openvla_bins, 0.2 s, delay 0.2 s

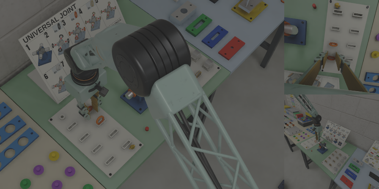R -191 58 1497, -3 51 86, -68 62 -40, 35. Base. Camera 1359, 3 -51 -86

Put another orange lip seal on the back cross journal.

129 122 121 128 134 139 38 128 128 128
